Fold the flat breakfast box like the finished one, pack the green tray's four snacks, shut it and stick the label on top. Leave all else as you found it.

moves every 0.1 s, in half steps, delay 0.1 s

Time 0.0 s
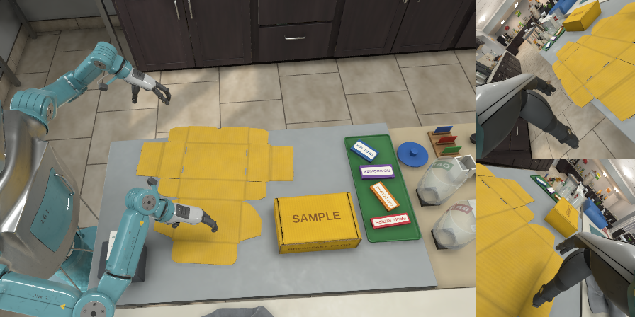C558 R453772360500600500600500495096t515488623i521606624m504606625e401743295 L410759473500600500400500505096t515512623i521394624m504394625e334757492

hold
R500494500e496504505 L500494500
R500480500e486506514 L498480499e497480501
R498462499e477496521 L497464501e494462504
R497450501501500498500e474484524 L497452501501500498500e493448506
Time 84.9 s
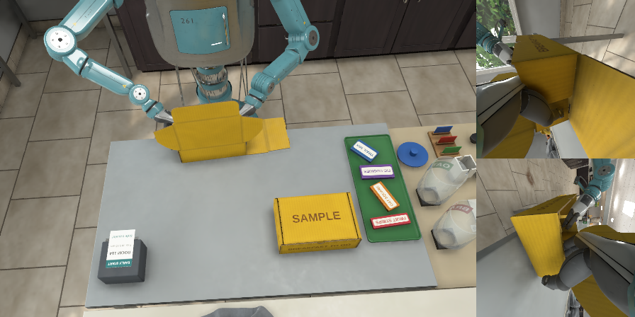C558 R433780443507579439599499511041t515519624i522575625m504575625e350698486 L489790446511563423599497512000t513462623i520451625m504452625e550756541

R513438519530522499500t500493500i500507500m500506500
R528462507538538496500t500489500i500511500m500510500
R536478499544548494500t500484500i499515500m500515500
R540486496544552492500t500483500i499517500m500517500
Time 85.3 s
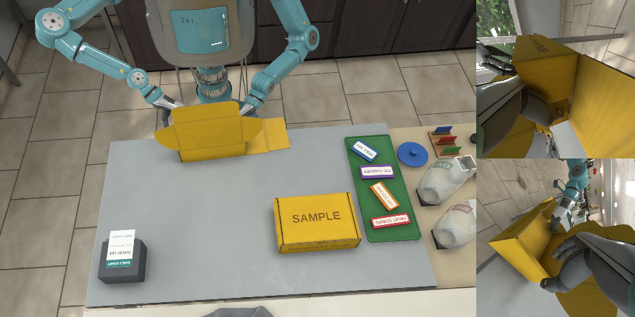C558 R436769447500589454600497496056t515512625i522582625m504582625e353686483 L489790446511563423599497512000t513462623i520451625m504452625e550756541

R544496496542554490500t500483499i500514500m500517500e555488472
R548508500541556488500i500508500e547512476 Lt502469485i499518491m501510494
R554522504535556483500i500505499e535548481 L500516500t500489496i500506497m501504498
R552542508527550483500e531572485 L498516500t500501500i500499500m499500500
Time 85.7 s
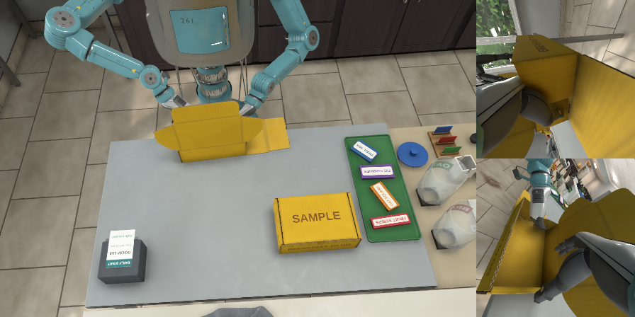C558 R445768448495599484590498457096t515491624i521602625m504603626e364684478 L489790446511563423599497512000t513463623i520450625m505452625e550756541

R536558505514534489500 Lt500501500m498499500
R520570503506518492500 L498516500t500501500i500498500m500498500
R508574500 L498514500t501501500i500498500m500497500
R502574500 L498512500t501504500i499493500m499493500
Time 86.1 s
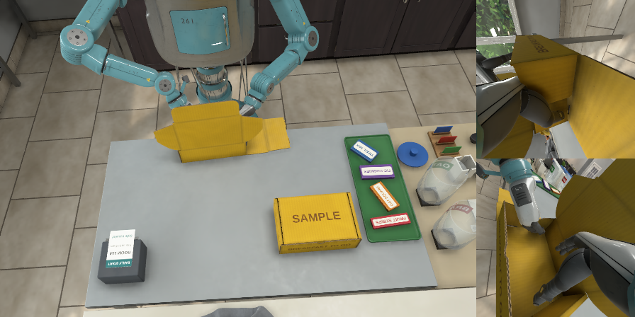C558 R453779450501600499575498434096t515490624i521604625m504604625e369698476 L488790446511564424599497511001t512466623i520448626m504450625e550756541

R500560500500500500500 L498510498t502511500i500486500m499486500
R500548500 L500508498t503518500i500483500m500483500
R500536498 L500502498t503521500i501484500m500484500
R498532500e508518502 L502494498t501511500m500489500
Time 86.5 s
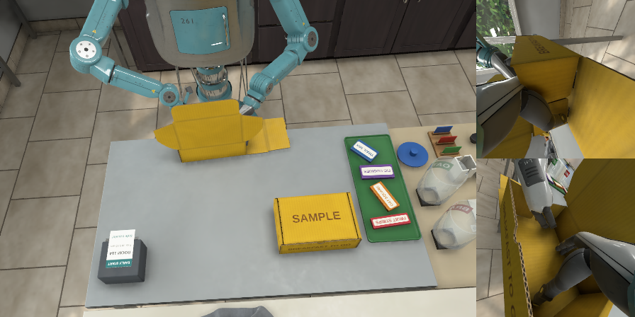C558 R453792450502600499575498434096t515490624i521604624m504604625e371709477 L487791447511565424599497511025t514476624i520435625m504437625e549757540

R496530502 L500480500t500503501m500494500
Rm500504501 L502464502498498500500t499498501e498502506
R494530504t501504501 L500444506t500496500e500500504
Rm500505501 L502430510t500496500e508496498
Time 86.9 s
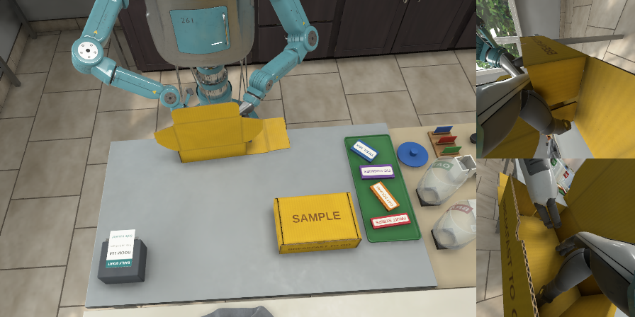C558 R454793449503600497575496434096t515487623i521604624m504601624e372709477 L487785448511564424599496512045t515486624i521426625m504426625e549756541

Rt501505502m500506501 L513434519500500502500t500495500e524490505
Rm500506501 L531448527502500506500
Rt501506502m500507501 L556472542502498510500
Rt501506502 L576492555503496514500
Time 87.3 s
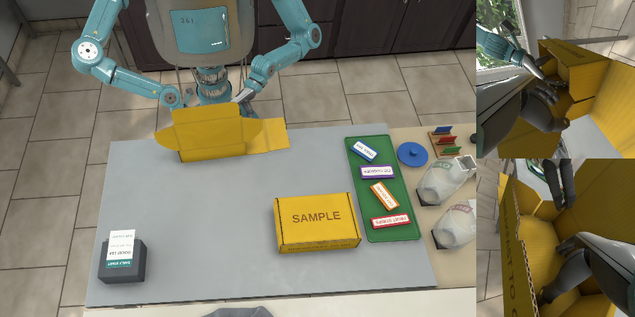C558 R454793449503600497575496434096t515487623i521604624m504602625e372709477 L490773452510564424599498512040t515481624i521426625m504426625e554754542

Rt501507502m500508501 L584506561503496514500
Rm500508501 L582512561501498514500
Rt502507502m500509501 L570530561500500510500
L555550564
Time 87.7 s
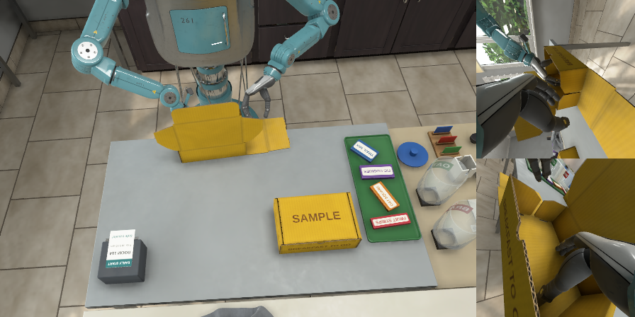C558 R454792450503600497575496434096t515488623i521604624m504602625e371709477 L506772465505566425599508514039t515481624i521426625m504426625e571740558

Rt502508502m500509500 L545568566498500502500
Rm500510500 L539574568498502500500
L537578568498502500500
Rm500510500 L534572563498502500500
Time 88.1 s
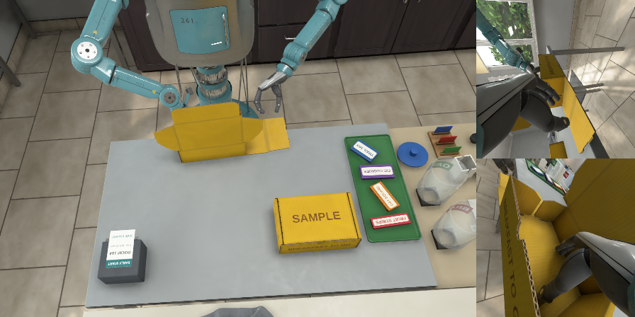C558 R453792450503600497575496434096t515488623i521604624m504603625e371709477 L516785480503565424599511513039t515481624i521426625m504426625e579727570

Rt502508502 L522546539498502500500
Rt502509502 L510518512
hold
hold
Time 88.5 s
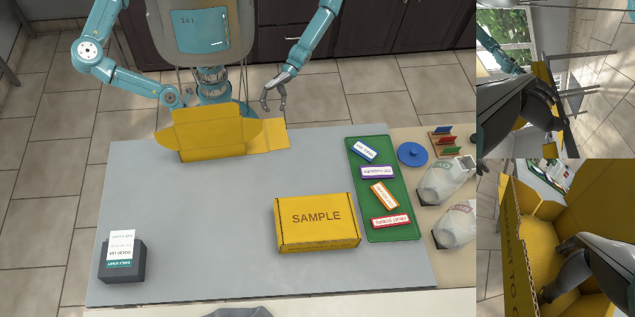C558 R453792450503600497575496434096t515488623i521604624m504606626e371709477 L521794489502564423599511511039t515481624i521426625m504426625e580723572

Rt502510502
Rt502508502m500505500
Rt502507501
Rt502506501m500504500 L500502494
hold
Rm500503500
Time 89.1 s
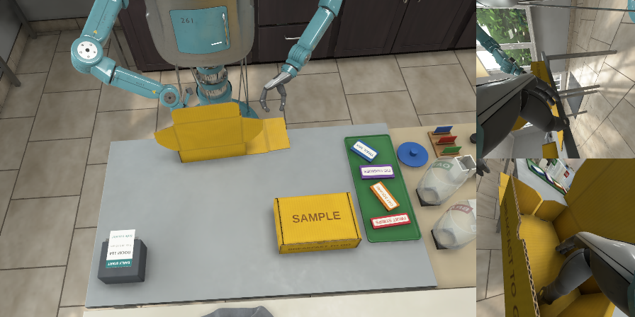C558 R453792450502600498575497434096t515489623i521604624m504607625e371709477 L520794488502564423599511512039t515481624i521426625m504426625e580723572

Rm500502500
hold
Rm499501501
hold
Rm499500501
hold
Rm500499501
hold
Rm500498502
hold
Rm500497502
hold
Rm500497502
Rm500496502
hold
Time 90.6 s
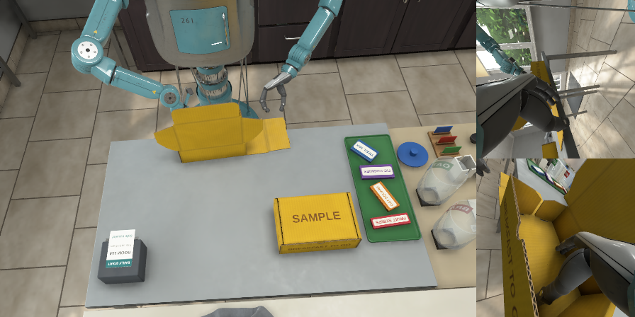C558 R454792450502600498575497434096t515488623i521604624m504606625e372709477 L520794488502564423599511511039t515481624i521426625m504426625e580723572

Rt501506501
Rm500495502
hold
hold
Rm500494502
hold
hold
Rm500493502
hold
hold
Rm500492502
Rt500506501
hold
Rm500492502
hold
Rm500491502
hold
hold
hold
Rt500507501m500491502
Rm500490502
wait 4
Rm501489502 L502530488494498498500
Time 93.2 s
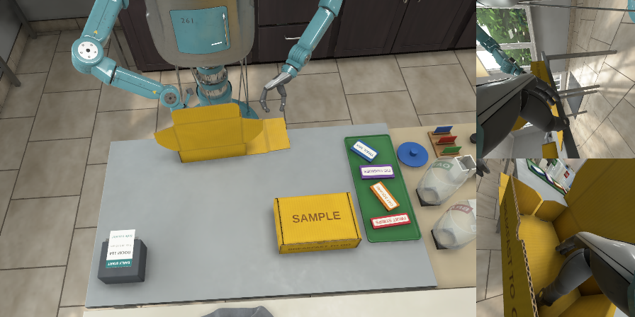C558 R454792449502600498575497434096t515487622i521604624m504605625e372709477 L521794488502564423599511512039t515481624i521426625m504426625e580723572

L505554476488498498500
R494530504 L505546466490500500500
Rm501489503 L506522460494500500500
L504506458
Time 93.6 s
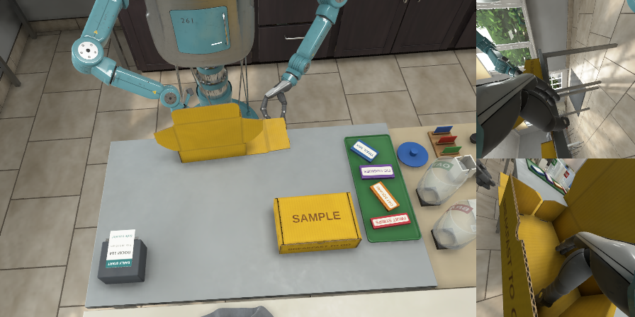C558 R454793449503600498575496434096t515486622i521604624m504605625e372709477 L522802482503558419599511512039t515481624i521426625m504426625e577730568

L504498460
L503480472502500504500
Rm500489502 L501464484500500512500
L494448492497500524500
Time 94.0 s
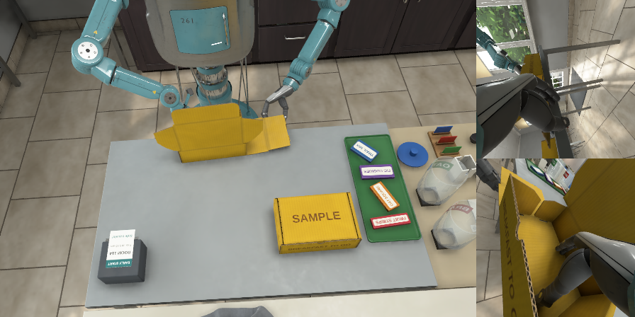C558 R454792449503600497575496434096t515486622i521604624m504605626e372709477 L522799477502558419599512512040t515481624i521426625m504426625e578730564

Rt499508501 L486440491497500534500e523464477
L472434491498500546500e519470473
Rt499508502 L460434490498502556500e509488476
L444440490500504560500m500499500
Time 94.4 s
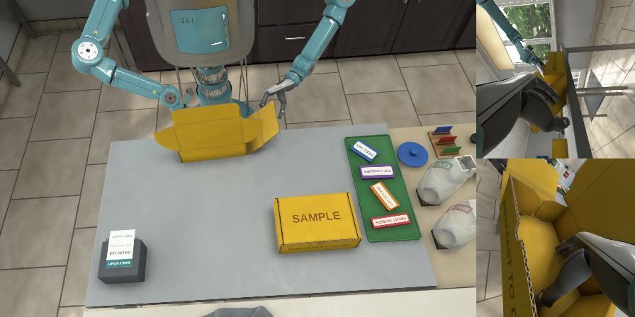C558 R454792449503600497575496434096t515487622i521604624m504604625e372709477 L516785476483554417589544510039t515481624i521426625m504427625e582723559

L432450489504506556500
Rm501490502 L427462485508510550500
L429470477510514542500m500498501
L444480458515520531500
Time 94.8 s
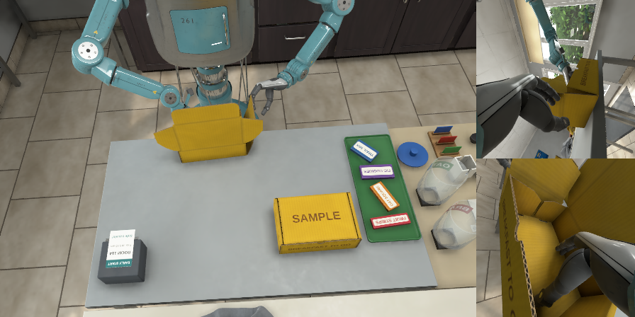C558 R454792449503600497575496434096t515487622i521604624m504604625e372709477 L503776474462547420571570508039t515481624i521427625m504426625e580729556

Rm501491502 L460488438519526521500
L477492427521526515500m500501500
L483494427520524509500i501496501
L479504437516516501500i501494501
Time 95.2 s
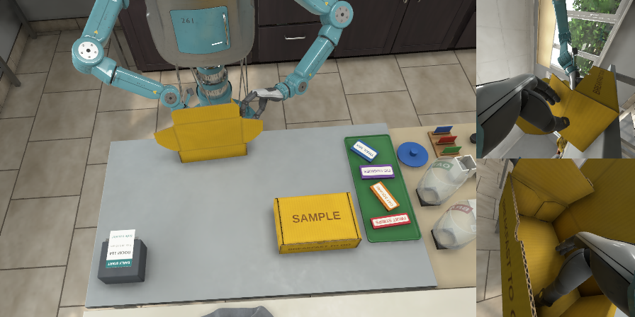C558 R454792449503600497575496434096t515487622i521604624m504604625e372709477 L494773461441550437560580506038t515481624i521430625m504425626e576731537

L472514449510510490500i501494501
L469520467507504472500i501495501
L471522477506498454500
Rm501491501 L477520485502494438500
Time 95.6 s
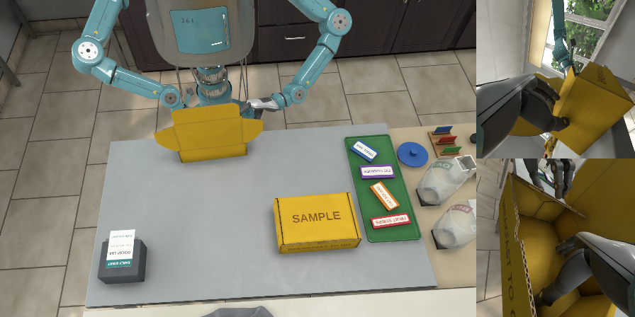C558 R454792449503600497575496434096t515487622i521604624m504604625e372709477 L489775454445560442570571507041t515481624i521423626m504426626e574731529

L479518485501494430500i500501500
L481520483499496428500
Rm501492502 L487526481499496432500i500502500
L493530484496496444500t501497500i500503500
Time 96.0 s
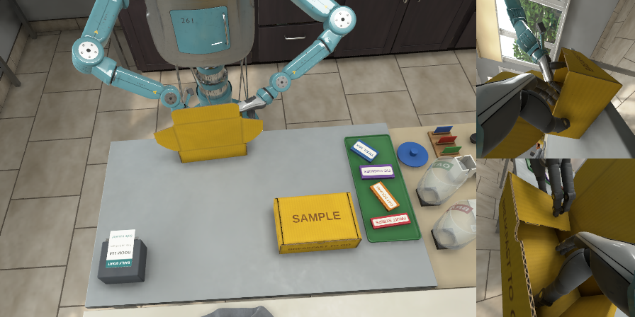C558 R454792449502600498575497434096t515487622i521604624m504604625e372709477 L487779451481578441595531510044t515483625i521422626m504426626e575721518

L497534484494498456500i500504499
L501536482493500468500t501496500
Rm501491502 L505532480495500480500t500499500m500504500
L507522486496498490500i499500500m500506499
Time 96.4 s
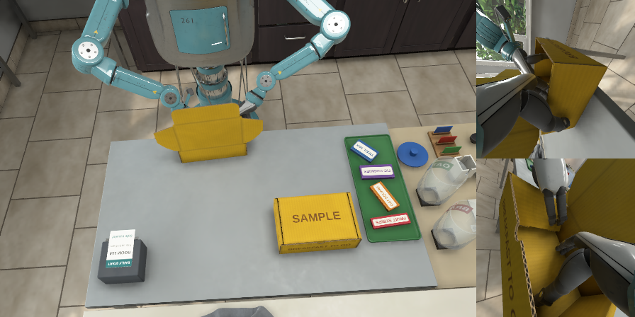C558 R454792449502600498575497434096t515488622i521604624m504605625e372709477 L487785448505577437599503511040t515481625i521425625m504426626e569717506

L508514492m500506500
L508506496500500498500i500499501m500506500
L510502496t500492499i500504500m500502499
L510500498t502477494i500514497m500507497
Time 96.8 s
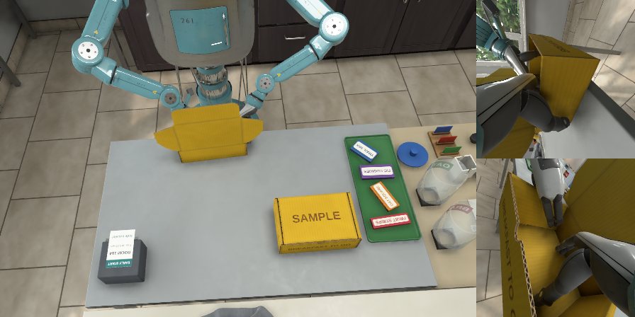C558 R454792449502600498575497434096t515488622i521604624m504604625e372709477 L489787447507577436599500512036t515480624i521425626m504431626e568717506

L510500498t503464487i500524493m500512494
L510500498t503467486i500523492m500512495
Rt500507501 Lt503473489i499519494m500512496
L506498500t503472488i499522493m501513496
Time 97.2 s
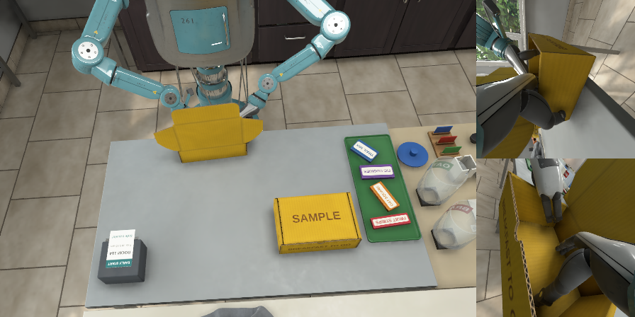C558 R454792449503600498575497434096t515488622i521604624m504604625e372709477 L491787447508577436599500512016t516466622i521433624m504436623e569717506

L504498500i499520493
L502496500t503472486i499519493m501514496
Rm500491503 L500494500t503473487m500512496
L502494500i500516494m500513496
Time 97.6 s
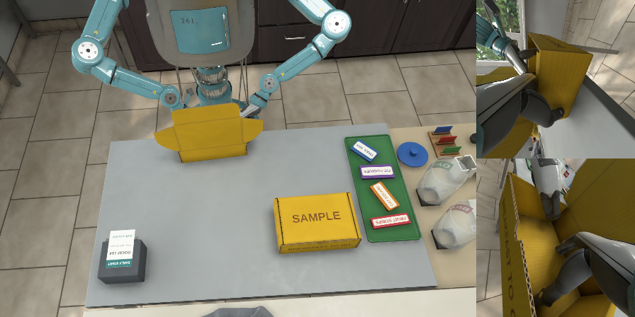C558 R454792449502600498575497434096t515488622i521604624m505605625e372709477 L492787447508577436599500512003t517460621i520442622m505442623e569716507

L504494500t503472485i500518493m500514494
L504494500t503471485i500519492m500516493
Rm500491502 L506494498
hold
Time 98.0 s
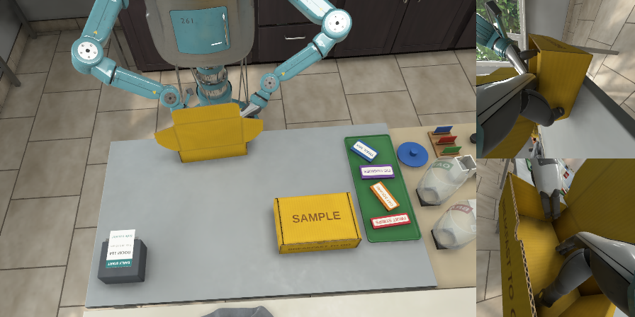C558 R454792449503600497575496434096t515488622i521604624m505604626e372709477 L492787447507577436599500511003t517460622i523442624m503442625e570716507

hold
hold
L502504496
Rm499491501 L498512496t500476488i496515493m502513494
L498522498t499482492i496510496m502510496
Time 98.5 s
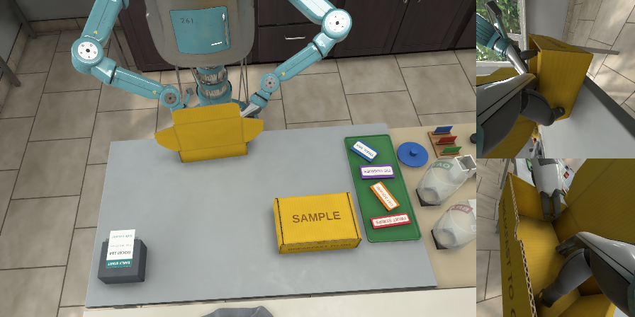C558 R454792449503600497575496434096t515488622i521604624m505604626e372709477 L492787447507576436599500511003t517460622i524443624m503442625e570716508

L498530498t499486495i497507498m501509497
L500538496t500489496i499505499m500507497
L500542496t502490497m500506498
L502540496t504491497i500503499m500505498
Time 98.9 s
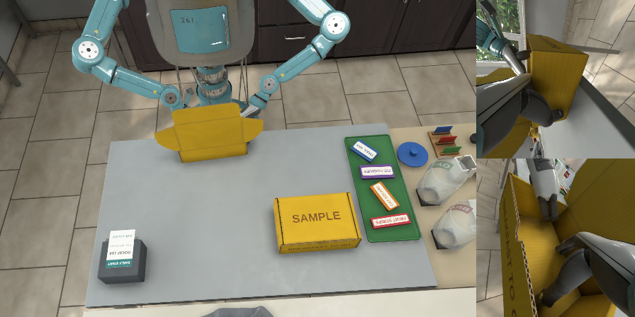C558 R454792450502600498575497434096t514488622i521604624m504605625e372709477 L491790447507576435599501511004t512463623i521444623m505444624e569719508

L504542496t504491497i500502499m500504499
L504540496t504491497i500501499m500503499
Lt503493499m500502500
Rt502506501 L504524496t501497500i500500501m500501500
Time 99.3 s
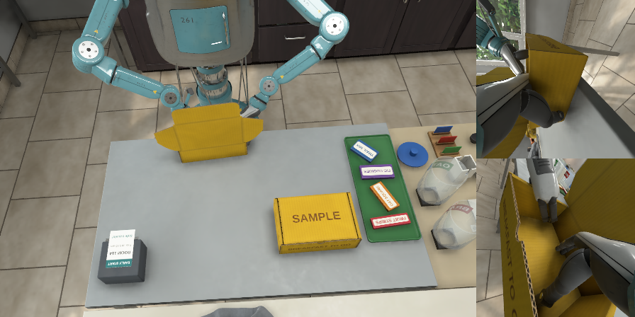C558 R454792450502600498575497434096t514488622i521604624m504605625e372709477 L491791447506578438599501512006t511465623i521444623m504445624e568719507

L504510494t501500500i500499501m500499500
Rm501490502 L504498494t501500499i500499500m500498499
L502490494t501501500i500498500m500498500
L498488494t500502500i500497500m500497500
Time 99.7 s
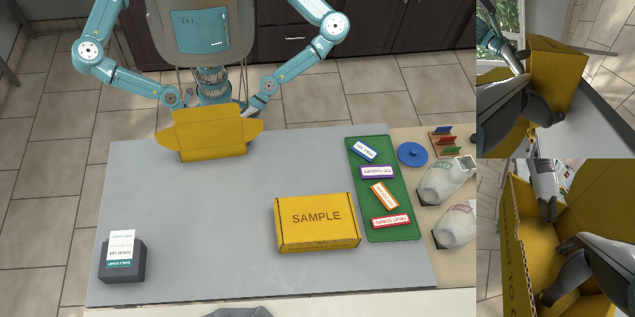C558 R454792449502600498575497434096t515488622i521604624m504605625e372709477 L491790447507578438599500512008t512466623i521443624m504443624e569718507

L496490496t500506500i500493500m500493500
L496492498t501510500i500488501m500488500
L496494498t502509501
Rm499490503 Lt502506501i500494501m500493501
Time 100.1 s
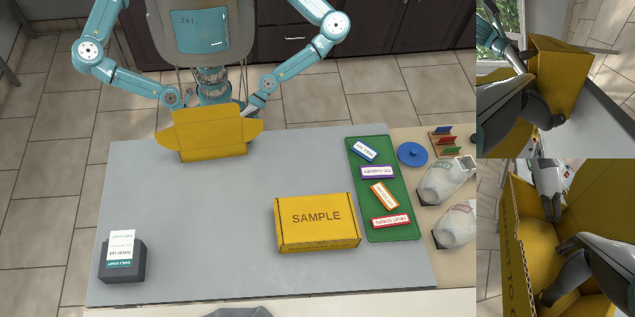C558 R454792449502600498575497434096t515488622i521604624m505605625e372709477 L491787447508577436599500512025t513474623i521433624m504433624e569717507

hold
Li500499501
Lt501500500
Rm499490502
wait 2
L500504500
Rm499490501
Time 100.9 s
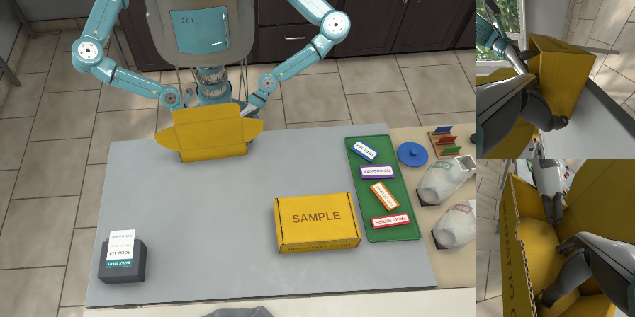C558 R454792449503600497575496435096t515488622i521604624m504605626e372709477 L490787447508577436599500512033t515478624i521429626m504429625e569717507

hold
hold
Rt501507502
hold
Rm500490502
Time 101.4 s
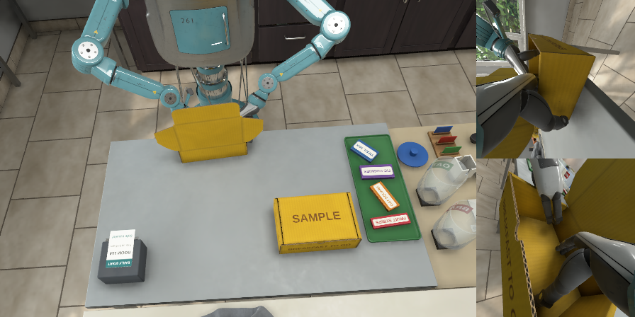C558 R454792449503600498575496434096t515487622i521604624m504604625e372709477 L490787447508577436599500512033t515478624i521429626m504429625e569717507

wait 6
Rt502507501
L500488502t500505500i500494500m500495500
L504462508504500500500t500508500i500492500m500492500
L507438516510498500500t500505500i500496500m500496500
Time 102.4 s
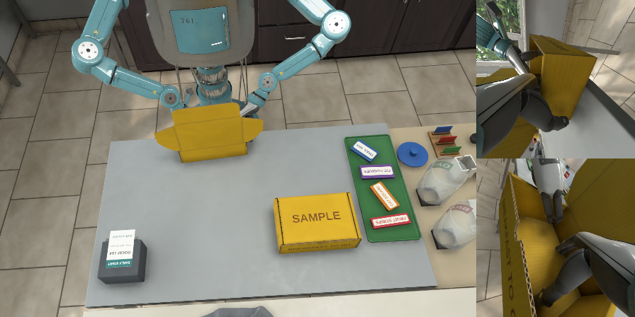C558 R454792449503600498575497434096t515488622i521604624m504605625e372709477 L491784448507577437599500512042t515481624i521424626m504424625e570715507

L511422524516496503500t500507500i500494500m500493500
R492522504m499490503 L525424523524488507500t500511500i500489500m500490500
R492510504 L549438514534474511500t500511500i500489500m500489500
R498500502 L572454503541462514500
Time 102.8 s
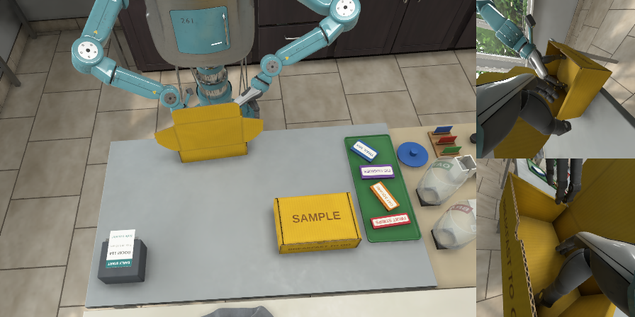C558 R454792449503600498576497435096t515489622i521604624m504605626e372709477 L495770453508585448598501518060t515490624i521415626m504416625e575704508

R508494498t501504501 L586464497543456516500
R516492493504500504500t499498501m500492500 L592466496545452518500
R521494483t499496501m500497500 L594468496547450520500
R517496473m501506498 L572476497537462515500
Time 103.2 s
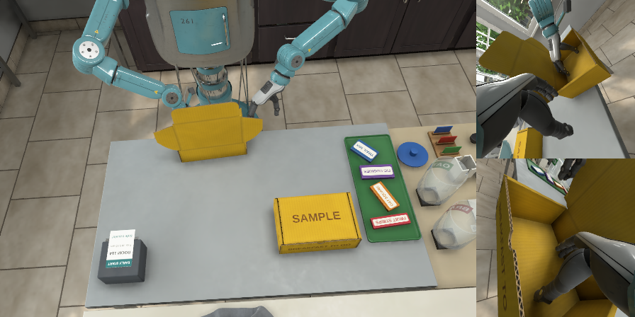C558 R456791448501600499575499434093t516492623i521604624m503595627e373708476 L513763454509597479587502549069t515495624i521411626m504411625e581693517

R509500464m501509498 L534490499520482509500
R504500458m501509498 L508498500
R502500458
R502500458e528480491
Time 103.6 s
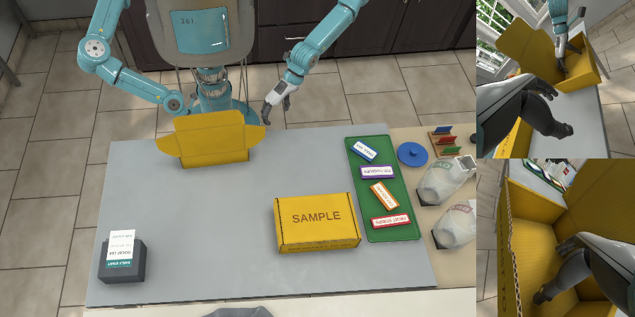C558 R458791441501600500575499434096t516490624i521604624m505603625e379705474 L520760454505600493580500560069t515495624i521411626m504411625e584691521

R500502458m499502500e530480491
R501486472m499501500e516478493
R498466500e492474498
R497436514e478458499
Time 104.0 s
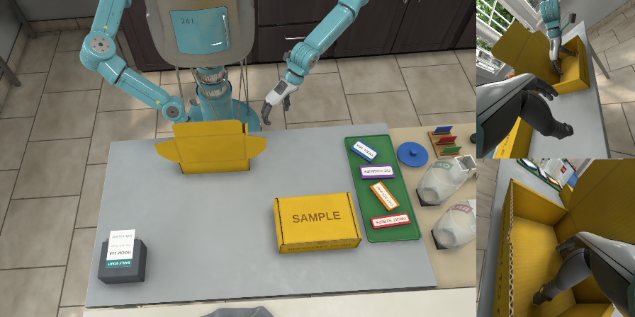C558 R458788435501600500575499434096t516490624i521604624m504605625e383699472 L520761454505600493580500560069t515495624i521411626m504411625e584691521

R497412514m500499500
R483410513502496502500 L500502500
R459420512502488502500
R431436513500478500500e433438523
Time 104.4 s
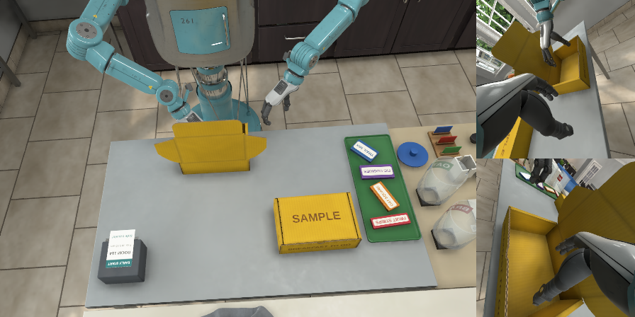C558 R454770438500600500578500437096t516490624i521604624m504604625e375686474 L520761454505600493580500560069t515495624i521411626m504411625e584691521

R407452514500472500500e408466536
R395468514500472500500t500508501i500491501m500494500e402488544
R389480512498478502500t500513501i500486501m500489500e406498550
R386488507496484504500t500513500i500488500m500488500
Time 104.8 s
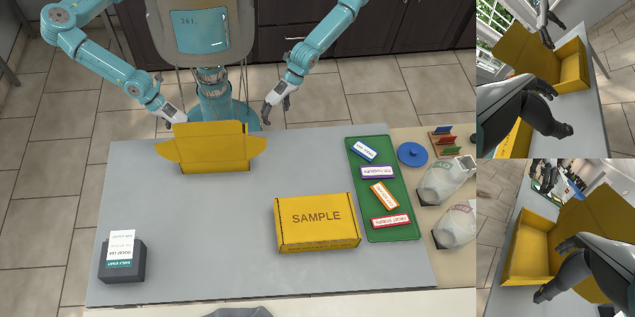C558 R433762440500600498588499452085t516497625i521595626m504599625e356681482 L520761454505600493580500560069t515495624i521411626m504411625e584691521

R384492503494488504500t499503500i500496500m500495500
R382498501494490504500t499503500i500498500m500495500
R382498499494490506500t500505500i500496500m500497500
R408498500494492504500t500501500i500499500m500498500e452510552
